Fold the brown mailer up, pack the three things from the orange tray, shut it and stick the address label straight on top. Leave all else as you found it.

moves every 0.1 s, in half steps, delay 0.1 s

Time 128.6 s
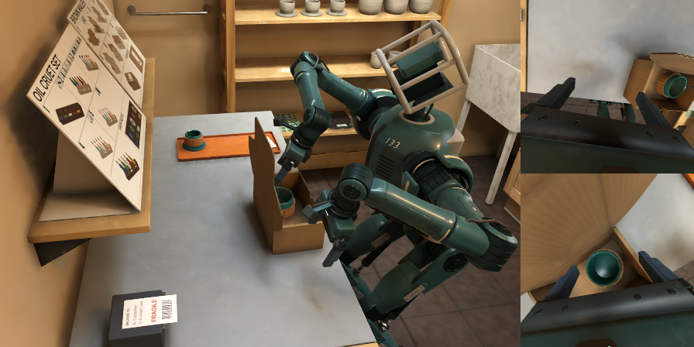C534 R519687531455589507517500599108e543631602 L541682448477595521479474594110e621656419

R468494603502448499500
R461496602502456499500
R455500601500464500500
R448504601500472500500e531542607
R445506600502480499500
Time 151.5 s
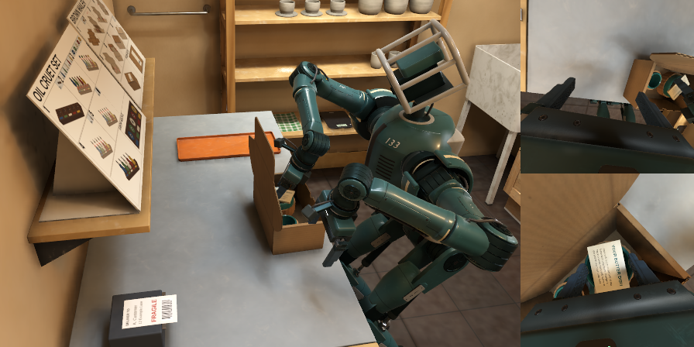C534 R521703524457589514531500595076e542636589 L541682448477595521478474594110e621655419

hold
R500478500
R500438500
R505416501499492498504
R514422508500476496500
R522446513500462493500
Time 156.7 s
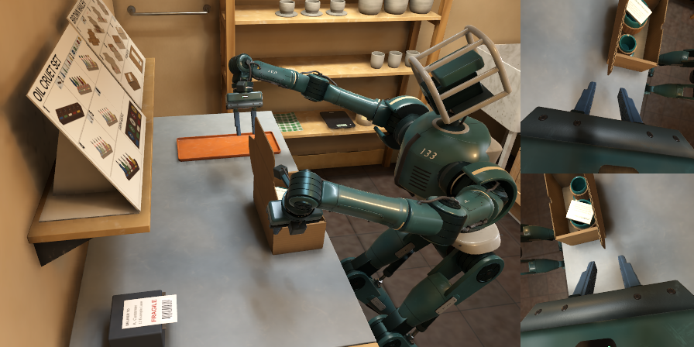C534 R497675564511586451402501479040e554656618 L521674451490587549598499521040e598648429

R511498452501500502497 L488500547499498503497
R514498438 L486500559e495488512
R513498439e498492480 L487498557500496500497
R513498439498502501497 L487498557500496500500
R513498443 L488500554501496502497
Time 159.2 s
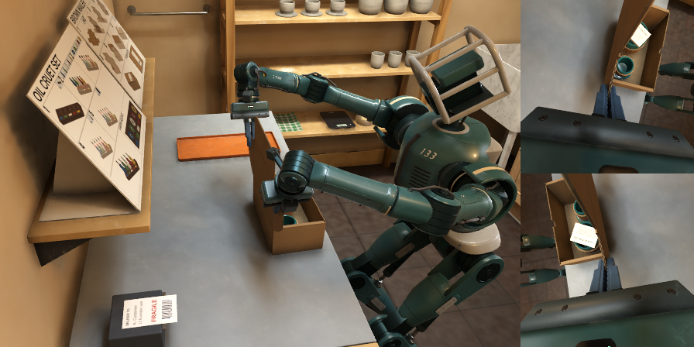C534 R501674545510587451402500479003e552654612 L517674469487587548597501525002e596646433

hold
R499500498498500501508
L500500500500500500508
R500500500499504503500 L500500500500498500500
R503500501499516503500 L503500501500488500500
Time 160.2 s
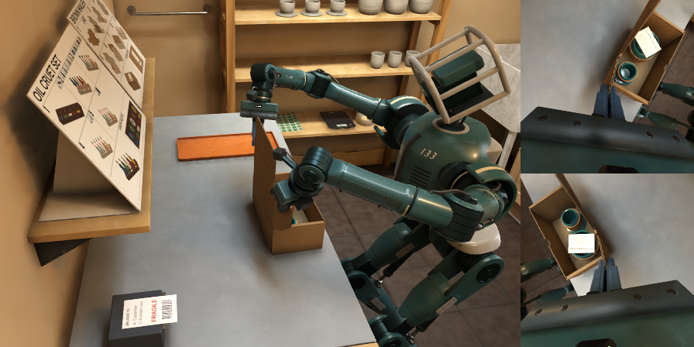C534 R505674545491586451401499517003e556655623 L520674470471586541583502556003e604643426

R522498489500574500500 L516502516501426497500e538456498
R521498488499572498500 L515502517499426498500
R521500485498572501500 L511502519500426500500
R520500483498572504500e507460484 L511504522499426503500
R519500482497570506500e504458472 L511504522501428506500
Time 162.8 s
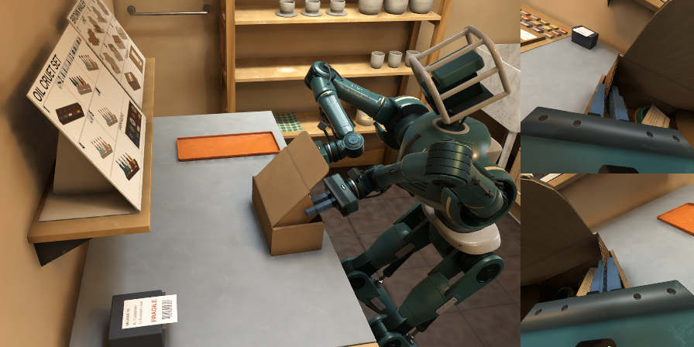C534 R525686538405529490494515599003e556643611 L535687485409529470465486593018e602624445

L503496501502500496500
L524478505504500484500
L546460507508500470522
L557458501519502465500
L554466489533506469500
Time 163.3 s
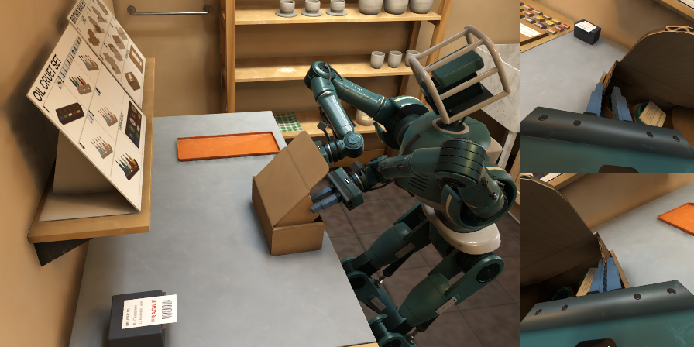C534 R525686538405529490494515599003e556643611 L540683486413540471463487592018e608620442

L543480470550510478500e607548386
L533490457564514483500e617590372
L524494458571514483500
L519492465575514481500
L511488479573514478500
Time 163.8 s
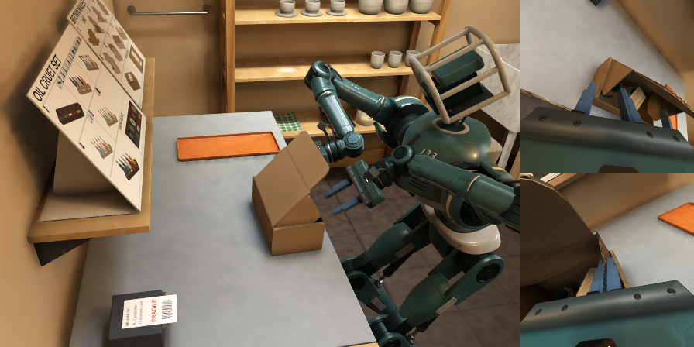C534 R525686538405529490494515599003e556643611 L551677479423563504467454582040e636635415

L504484491571516474500
L497482499569518471500
L495480503569518468500
L495478508569518468500
L493474511569520468500
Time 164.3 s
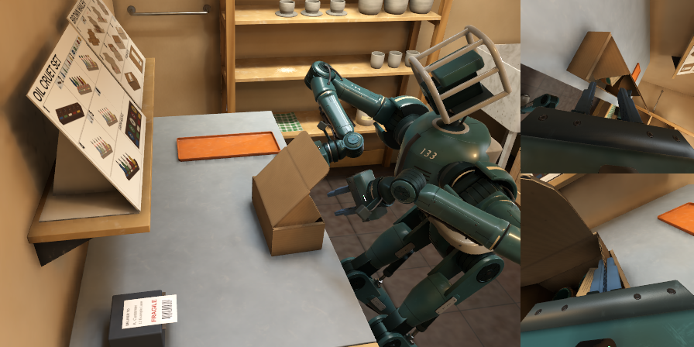C534 R525686538405529490494515599003e556643611 L552673476442560555461420545040e645655406

L492472510569520468500
L490470511569520468500
L490468511569520468500e460514503
L488466512567518467500
L487470522556516474500
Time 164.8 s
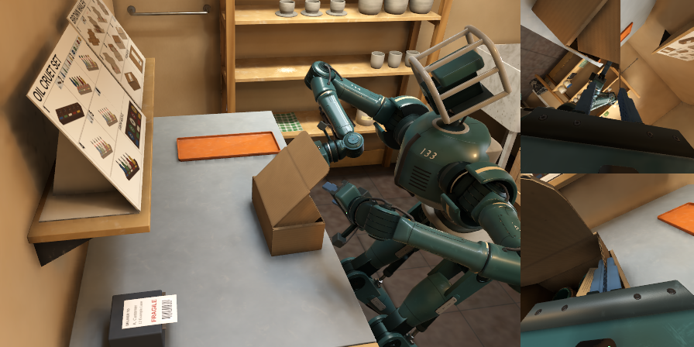C534 R525686538405529490494515599003e556643611 L549665478471521593439421499040e635661406

L487478533542512480482
L485488553523506488500
L484496567509502495464
L491500552
L496500521
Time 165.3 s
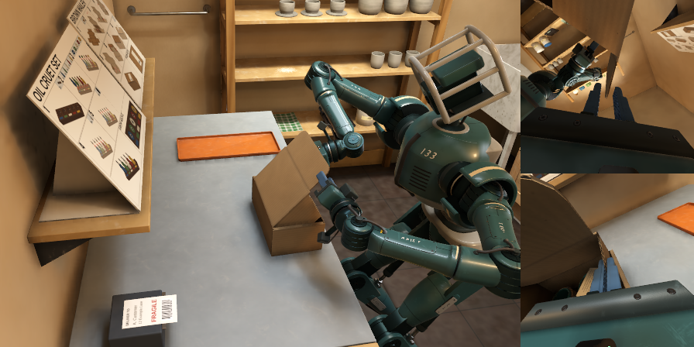C534 R525686538405529490494515599003e556643611 L545661488479500598429432485018e627662408

hold
hold
hold
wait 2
R498502501502500499515
hold
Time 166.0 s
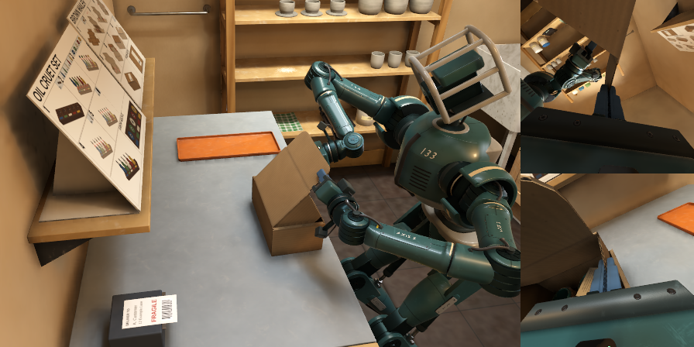C534 R525687538405529490494515599003e556643611 L545661491478500598429431484002e626662408

hold
hold
R510490501500502493500
R532472507504502479500e518472515
R549458515508498470500e529462534
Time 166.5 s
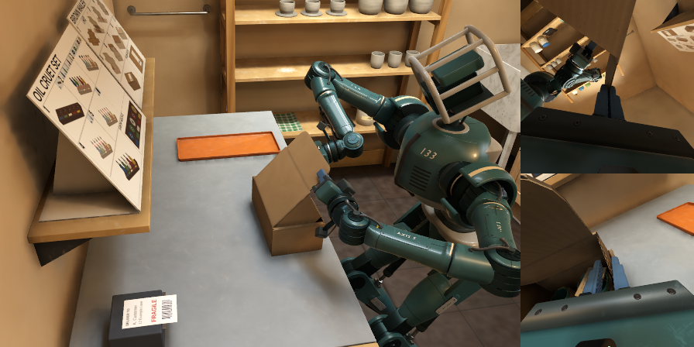C534 R525686539406532490495514599018e556643611 L545661491478500598429431484002e626662408

R546454526508490467500e538470564
R528460546510480466500
R501470569509468469500
R483476585510460473500 L503506501498500508500
R475476591508456474500 L508512502494500525500
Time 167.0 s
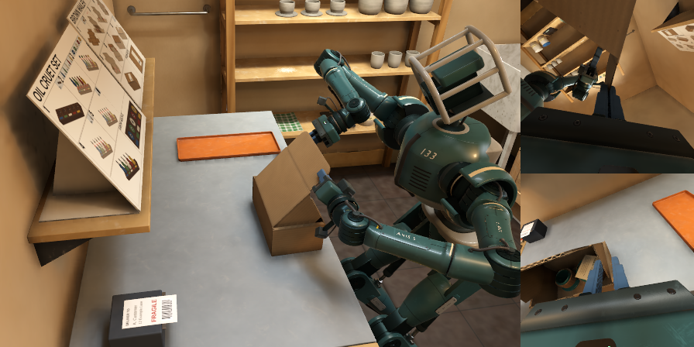C534 R533676548420557483484508598018e567640632 L545661491479499598429431484002e626662408

R481470567513452478540 L514520504490500546500e511508496
R488460519521448485540 L517530506484500567500
R492452475531446489540 L519538505482500580500
R494448459533446490540e470454453 L515542502482500587500
R498450457532444491540e467452445 L508542502482500587500
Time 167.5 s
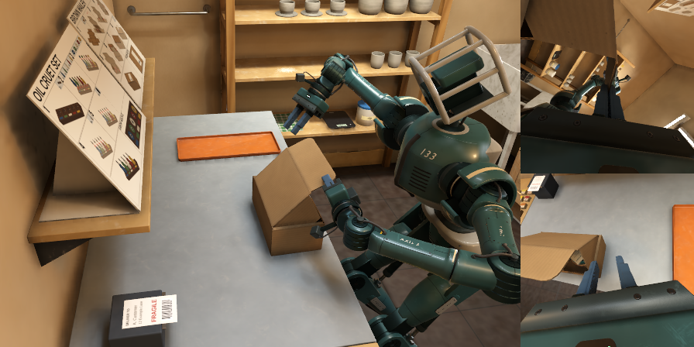C534 R529667559444574463445500583037e578648649 L549667492479500598466406492002e628667407

R499452452530444492540 L503542501482500587500
R501460439531444493540 L497542499482500587500
R505470423527446495537 L492540498483500585500
R510480411523450500500 L489536497484500579500
R512494402520456502500 L486532496486500574500
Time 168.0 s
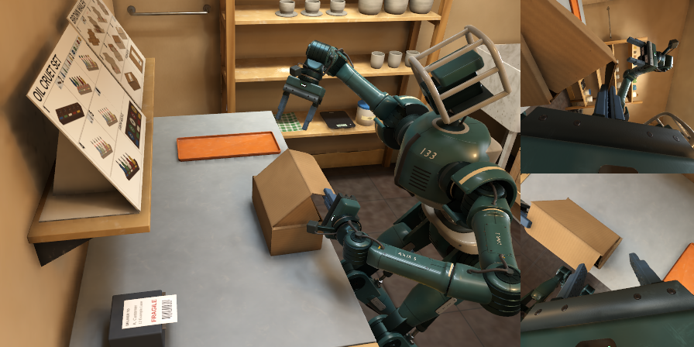C534 R529655544469588463411487544082e568636630 L549678492479500598540409509002e628675406

R514502399515462502500 L486524496488500563500
R515504396512464505500e482480404 L489516497491500547500e492510502
R516504398512464505500 L492508498495500531500
R517502399512464505500
R518504397512464505500 L503494501502500492500
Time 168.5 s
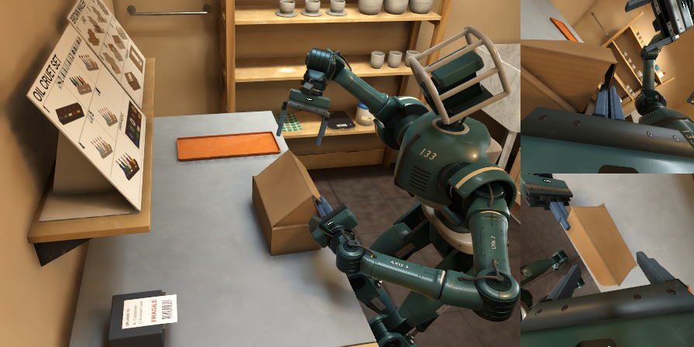C534 R534655515481593467402481504101e561630599 L546683491479501598578440517002e626679407

R516506398512464505500 L511480503509500460500
R513504416509470504500 L515468502515500435500
R507502456504484502500 L513460502517500423500
R501510490 L510460501517500423500
R499534503 L505464501515500431500e504472500
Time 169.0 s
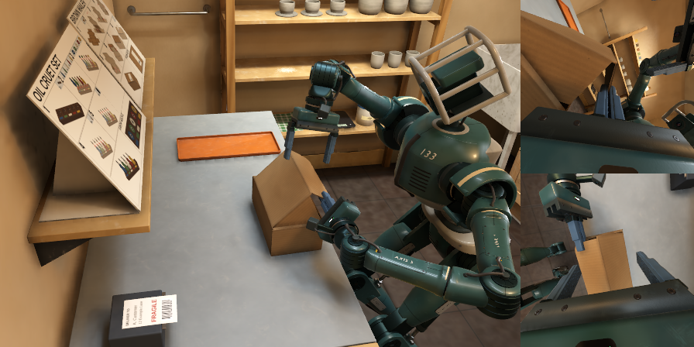C534 R537656496486595471404480479101e562631580 L548678492479500598548413511002e628675407

R498554501 L503476501511500452500e500480500
R498562501 L501488502506502475500e500488500
R498550501
R500526500
R500506500
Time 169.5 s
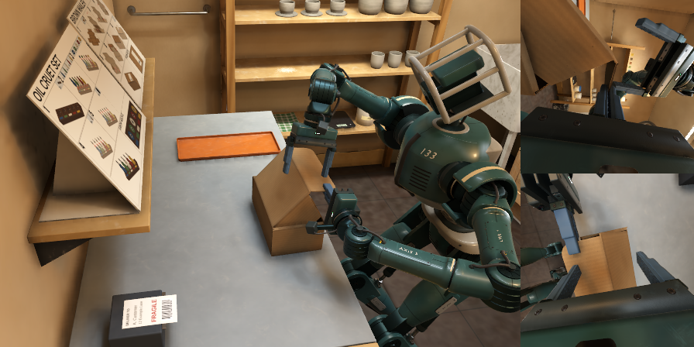C534 R536668496486594470404479479101e558635584 L549672492478500598513401503002e629671406

hold
hold
hold
L500500500500502500514
hold
L500500500
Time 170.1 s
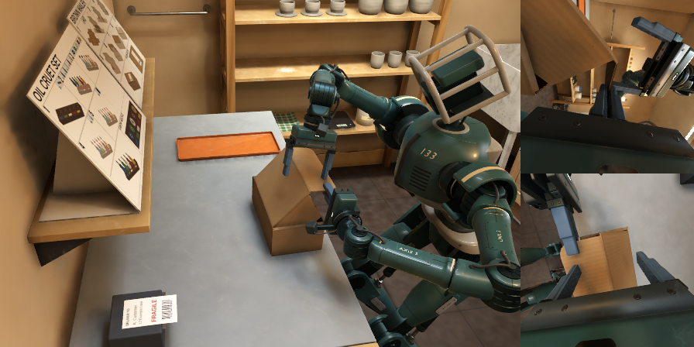C534 R536668496486594470404479479101e558635584 L549672492479500598514401503009e629671406

L500500500500500500500
L501500495
L505500462499500503500
L508502423495504508484
L491510422483510522500
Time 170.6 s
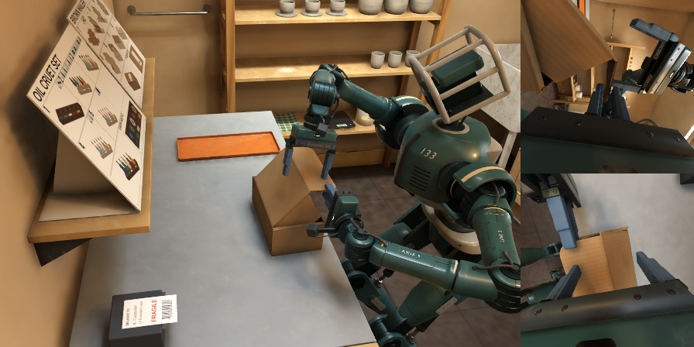C534 R536668496486594470404479479101e558635584 L550673487479500598515401503016e630671406

L464518447471518538500
L446524472463524547500
L441526479461524551500
L438524481459524552500e419478536
L438526481461524551500e426476539
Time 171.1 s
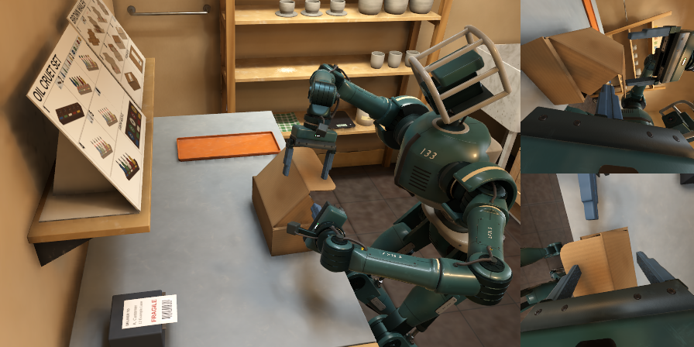C534 R537668496486594470404479479101e558635584 L538678475493526596555421526000e616669412

L435526480461524551500e430474544
L436526478461524551500
L434524479461524551500
L434524479461524551500
L431530482461524551500
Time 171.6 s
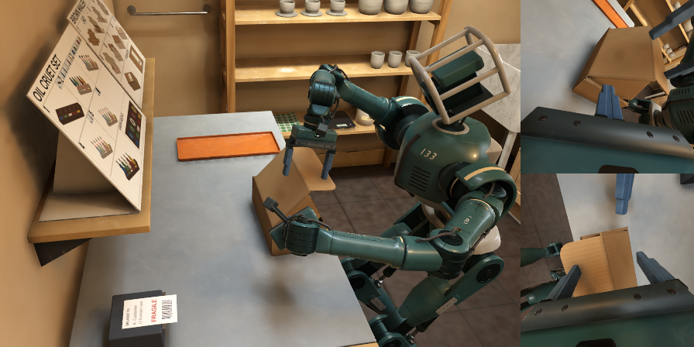C534 R537668496486594470404479479101e558636584 L522684470494553584587461531000e601664421

L431538490462522550500
L443554513470516539500
L459568536480510526500
L474580557491506512500
L483582566
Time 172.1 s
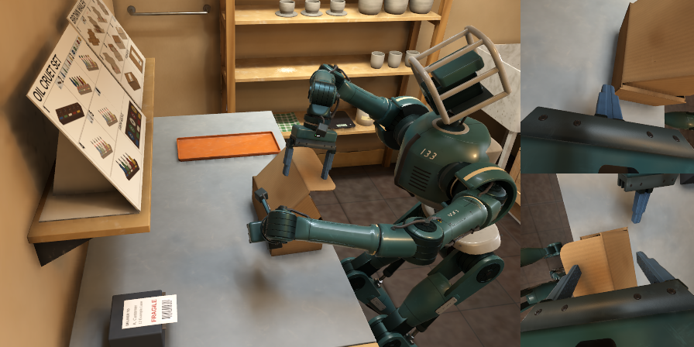C534 R537668496486594470404479479101e558636584 L508697472486570570598499521000e591664431

L498564555
L511538538
L512514516e512496488
Le504494495
hold
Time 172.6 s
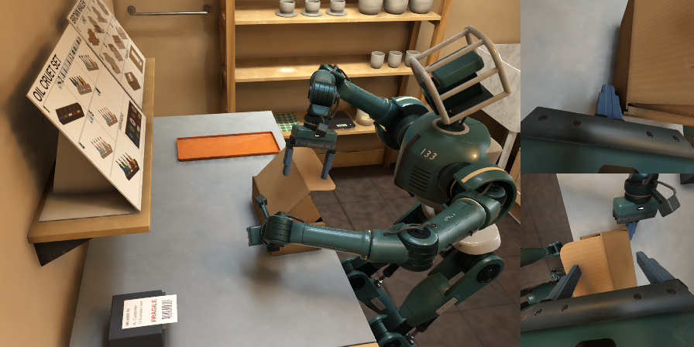C534 R536668496486594470404479479101e558636584 L509709483485571569598500521000e590669431

hold
R506514499
R511528496500500500490
R512536497
R508536498500500500476
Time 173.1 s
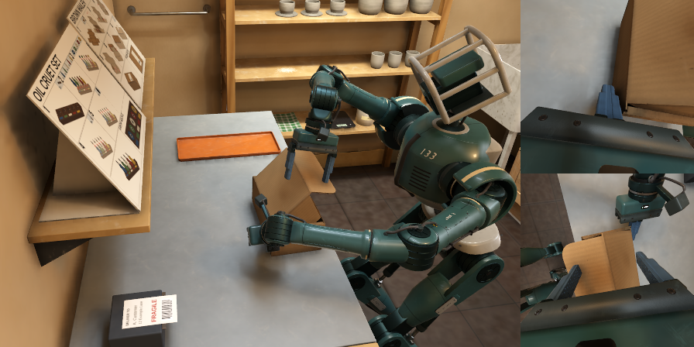C534 R538672496486594470404479479094e558636585 L509709483485570569598500521000e590669431

R499536498499500503500
R492534498
R486530496499500503500
R481526495500500504488
R478524494
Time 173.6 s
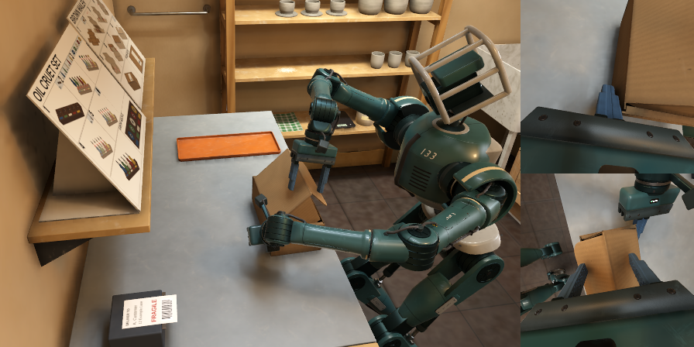C534 R537680496485594470405478479071e556640586 L509709483485570569598500521000e590669431

R476522495499500503500
R484514496499500503500
hold
R497502499
hold
R497504499498500501497
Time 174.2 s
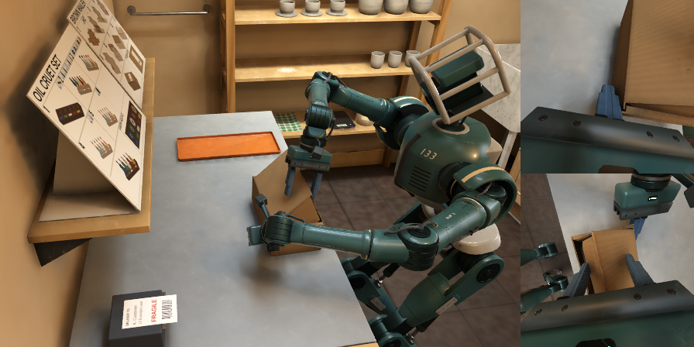C534 R534683495483594470405477479063e555642585 L509709483485570569598500521000e590669431

R497512499500500496500
R499522498502500492500
R502526499502500499500
R504530500500500507500e501498509
R510528501
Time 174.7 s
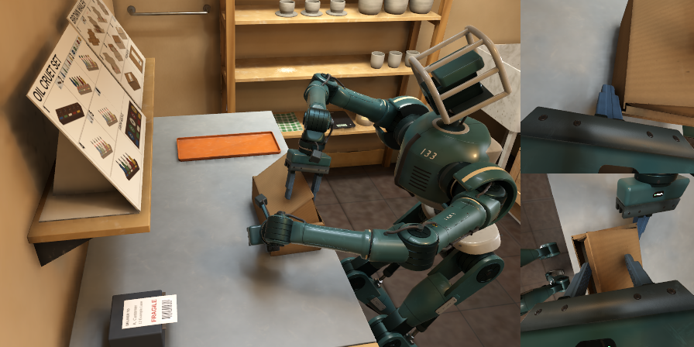C534 R535686495485594470405478479062e554643585 L509709483485570569598500521000e590669431

R513526502500500500505
R513522502504500486500
R514520504505500476507
R513520502506500471500
R511522503508500470503
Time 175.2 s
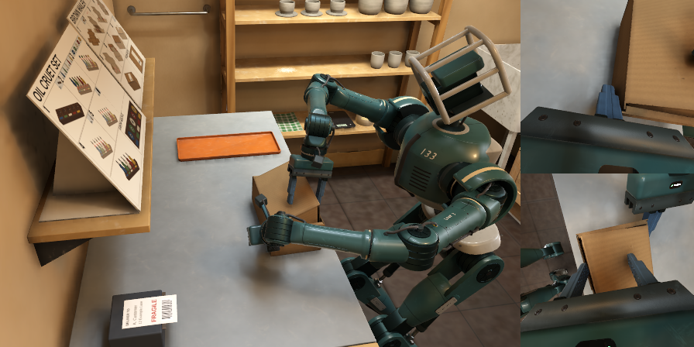C534 R538690496491595471403484479071e554644586 L509709483485570569598500521000e590669431

R511524503508500470500
R508526502507500473500
R505526501504500479500
R503522501502500487500
R503516501501500495500
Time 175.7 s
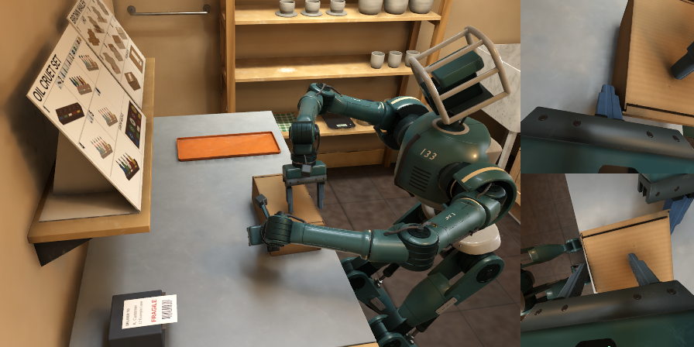C534 R539696496511596475402506479074e552650582 L509709483485570569598500521000e590669431

hold
hold
R500466504502504496500 L482480473498498501500
R498428508504510495460 L468458447496498505500
R492422514503526498460 L473442423487494513500
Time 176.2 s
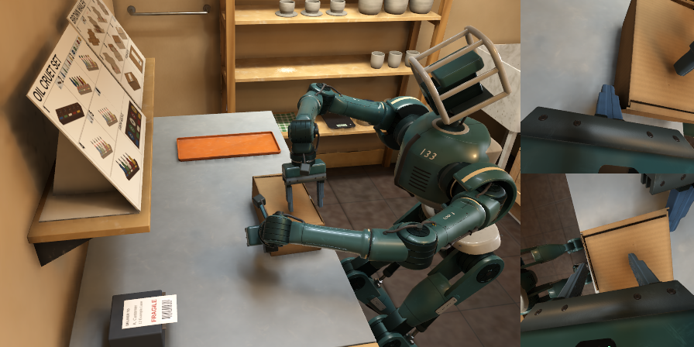C534 R539692496511596476402507481073e552650582 L506706479484571569598500522000e590668432

R487450522504542500464 L489442411478490522500
R481472530504550500500 L496442403472488528500
R481480530504552500500 L494444399468486533534
R480484533504554500500 L477454402462484539500
R482484532504554500500 L458470406457480544500
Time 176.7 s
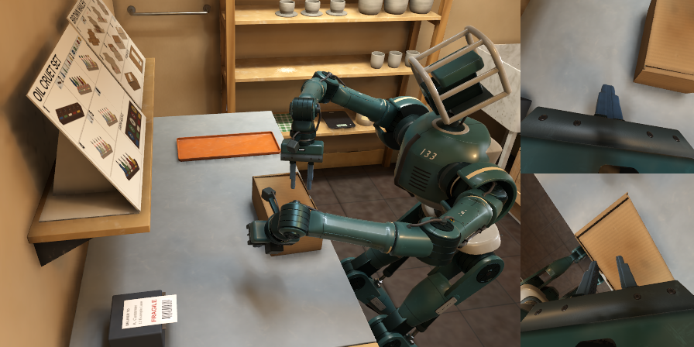C534 R535681503503597477402508520032e555642585 L503691455461578549592528528003e597659426

R480484533504552500500 L439488417453480546500e524478486
R480484533504552500500 L430498425453478546500
R480486533504554500500e514472515 L426504430454478548500
R482486532504552500500 L427504436456480547500
R482484529504550500500 L429504440457480544500
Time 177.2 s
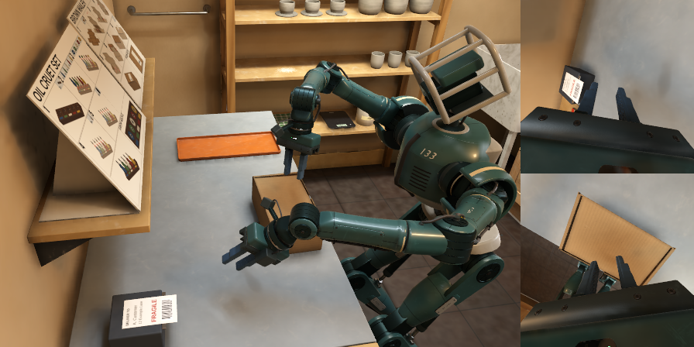C534 R530677511493598482423506564032e558636591 L487689435425566508566572522034e603655422

R483486531504548500500 L434502444458480543500
R482486532505548501500 L453500463470488532500e478494522
R482486532507550500500
R483482534506552499500
R484484532504550500500
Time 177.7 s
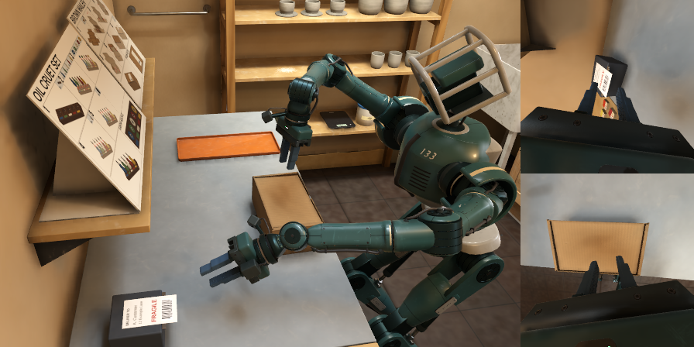C534 R525674519487599492459502591032e561631593 L476688425411544486543590507034e598654426

R488488523503536501500
R494496510
R499500503502504499500
hold
hold
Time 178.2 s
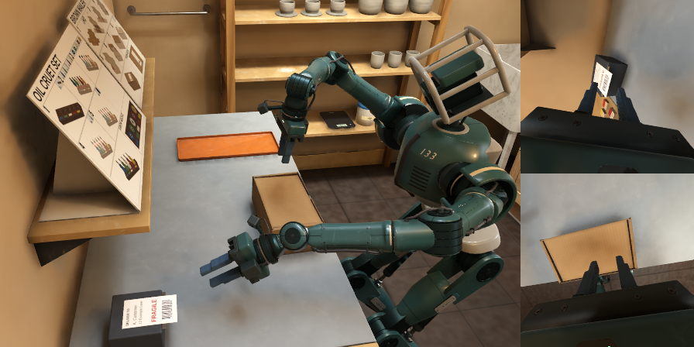C534 R524672523487599497479500598032e562629593 L476689425411544485543590507034e598654426

hold
B502501500
B507506500
B514514500
B519519500
B518518500
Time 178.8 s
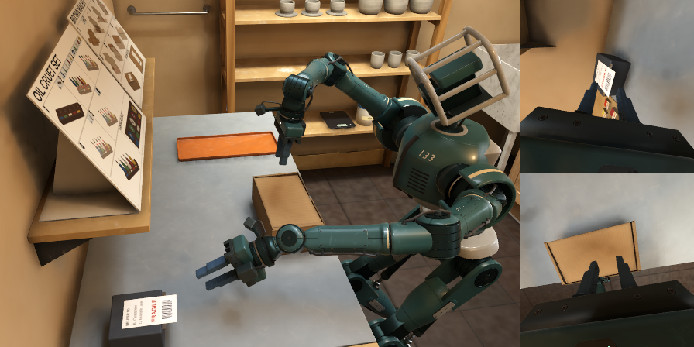C534 R521672519487599497479500598032e560629590 L473688421411544485543590507034e596654423

B511511500
hold
hold
hold
hold
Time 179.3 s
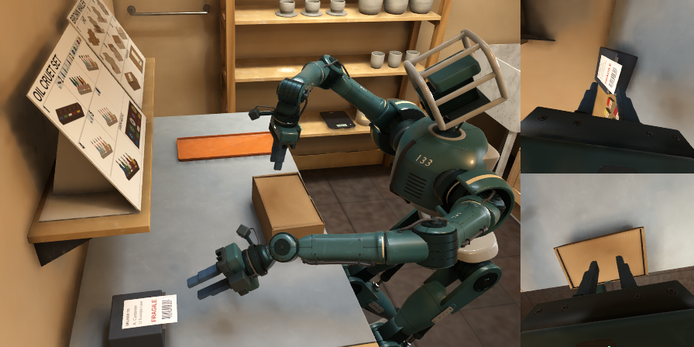C534 R518672515487599497479500598032e556629583 L470688416411544485543590507034e592654417

hold
hold
L494518497497498511500
L485538495496498521500
L482546497496500525497
L484536496497500523500
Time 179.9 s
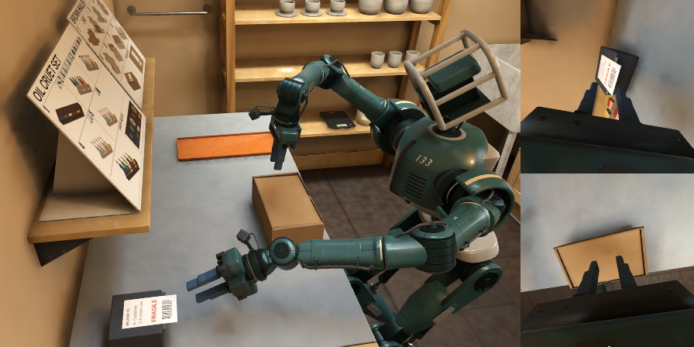C534 R518672515487599497479500598032e556629584 L469692416409537484537593506034e592658417

L484528496497500518500
Re501500502 L483524499496500516493e497590502
L478520494496498514500e490582511
L471514487e481548523
L464502494e471512533
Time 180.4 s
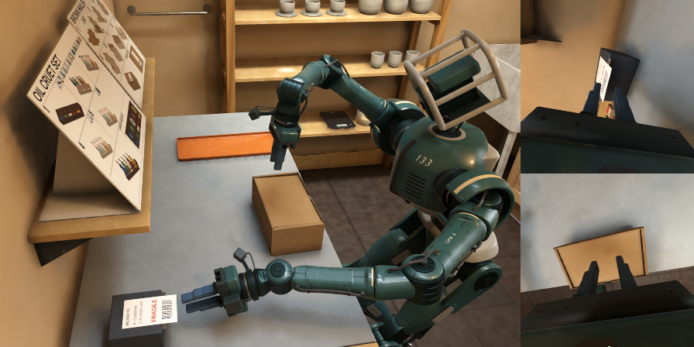C534 R518672515487599497479500598032e556629584 L464700415404522482522597504024e591679416

L463502496e467498538
L474500495
hold
hold
L500500500500500500476
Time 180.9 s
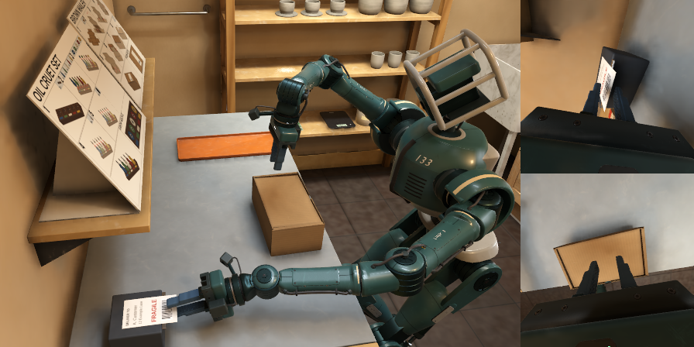C534 R518672515487599497479500598032e556628584 L457701413404521482521598504024e584680423

hold
hold
hold
hold
hold
